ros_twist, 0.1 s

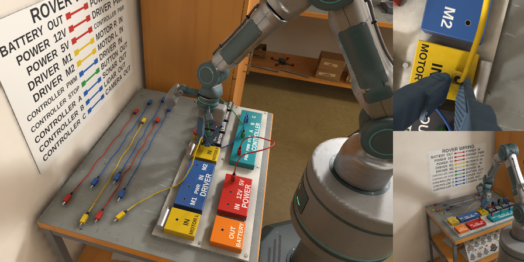R 525 -13 55, 3 18 -98, 100 -5 2, 11. Base. Camera 391 710 726, 16 -75 -65, -97 -25 5

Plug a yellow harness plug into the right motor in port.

twist: {linear: {x: 0.002, y: 0.000, z: -0.013}, angular: {x: 0.00, y: 0.00, z: 0.00}}
gripper: {position: 0.000}
cmd_vel: {linear: {x: 0.000, y: 0.000}, angular: {z: 0.00}}
